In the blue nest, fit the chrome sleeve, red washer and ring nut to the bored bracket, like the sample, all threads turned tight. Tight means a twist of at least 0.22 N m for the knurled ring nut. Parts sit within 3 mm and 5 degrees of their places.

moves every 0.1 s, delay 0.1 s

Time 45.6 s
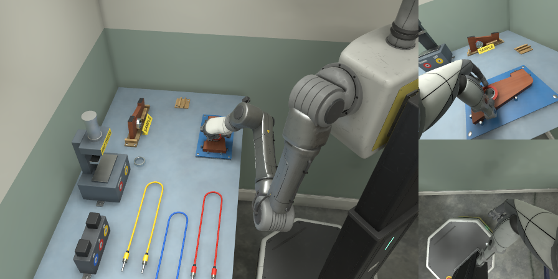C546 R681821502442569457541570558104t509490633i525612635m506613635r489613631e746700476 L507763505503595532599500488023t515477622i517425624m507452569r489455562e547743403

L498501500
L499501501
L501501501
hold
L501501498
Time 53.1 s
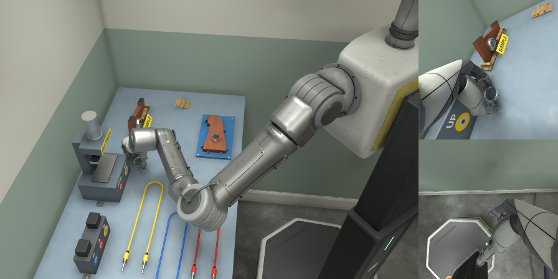C546 R681821502443569457541570558104t509490633i525612635m506613635r489613631e746700476 L436769480500600500558500418054t513484634i525414636m506414635r489413631e496707385

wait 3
Lt500498500i500502500m500502500r500502500
Lt501495500i500505500m500505500r500505500
L501500499i500505500r500505500
Lt501495500i500506500m500505500r500505500
Lt501496500i500506500m500505500r500505500
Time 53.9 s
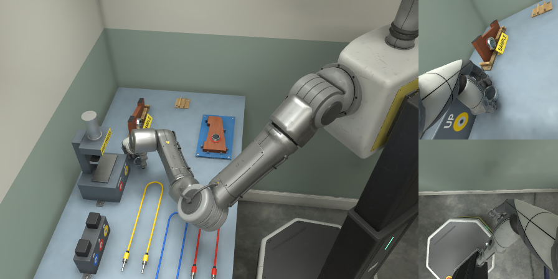C546 R681821502443569457541570558104t509490633i525612635m506613635r489613631e746700476 L436770480500600500558500418045t514480634i525418636m506419635r489418631e496708385

L501499500t501496500i500506500m500505500r500505500
Lt501496500i500506500m500505500r500505500
Lt500497499i500502499m500500499r500506500
Lt501491498i499504499m500501499
Lt501485497i499506498m500502499
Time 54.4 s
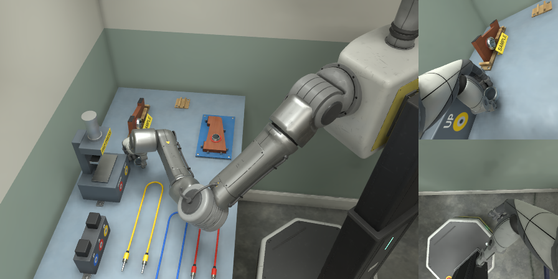C546 R681821502443569457541570558104t509490633i525612635m506613635r489613631e746700476 L436770480500600500558500418039t514478634i525424636m506422635r489426631e496708385

L500498500500500501500t501485497i499508498m500504499
L501495500t501486497i499509498m500505499r500501500
L502487500t500492499i500507499m500504499
L504478501500499500500t500492499
L515471506500496500500t500491499
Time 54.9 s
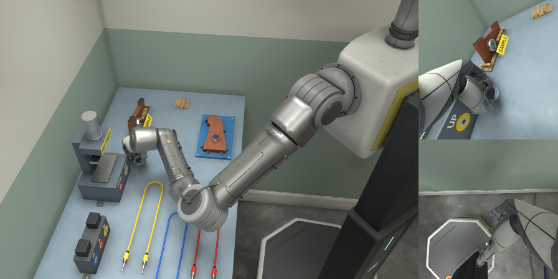C546 R681821502443569457541570558104t509490633i525612635m506613635r489613631e746700476 L436766480500600500558500418038t514476634i525424635m506422635r489428631e496708385

L528468511499493500500t500490498i499506499
L542475517499489500500t501488498
L550483521500487500500t501487497i499507498m500504499
L555489523500486500500t501486497i499508498m500505499
L556491524500485500500t501486497e519530525
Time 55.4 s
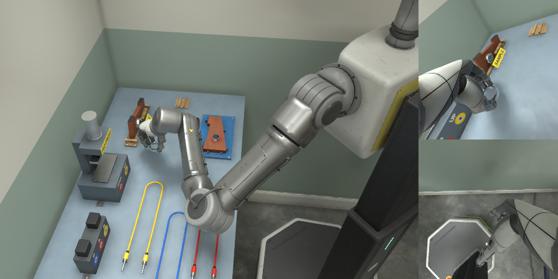C546 R681821502443569457541570558104t509490633i525612635m506613635r489613631e746700476 L451755486499600500569500428037t514476634i525424636m506422635r489428631e500713386

L556494524500485499500t501487497
L555497524500486499500t501487497
L556500524500486500500t501487497
L556503524500485500500t501487497
L554504523499486499500t500487497
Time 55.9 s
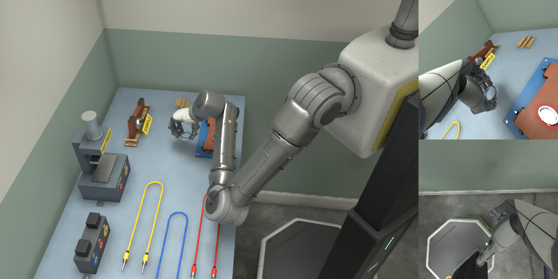C546 R681821502443569457541570558104t509490633i525612635m506613635r489613631e746700476 L482753499499600500587501450037t514476634i525424635m506422635r489428631e512728400

L549504521499488499500t500487498e527520539
L538503517500490500500t500487498e521514530
L527502511500493500500t500487498
L514501505t500486497
Lt500486497
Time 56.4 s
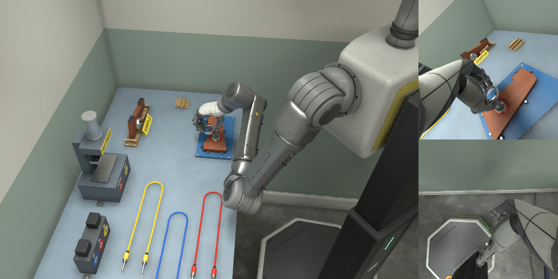C546 R681821502442569456541570558104t509490633i525612635m506613635r489613631e746700476 L502754507499600500594501467037t514476634i525424635m506422635r489428631e525738417

Lt500486497
Lt500486497
Lt500486497
Lt500486497
L499499499t500487497
Lt500487497
L499500499t500487497
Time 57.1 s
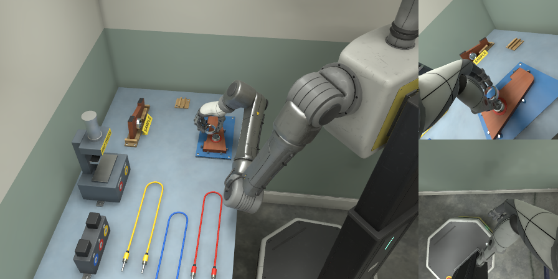C546 R681821502442569457541570558104t509490633i525612635m506613635r489613631e746700476 L502755508500600500594500467037t514476634i525424635m506422635r489428631e526738418

Lt500486497
Lt500486497
Lt500487497
L504500496t500486497
L511501493t500486497i499509498
L515503491t500486497
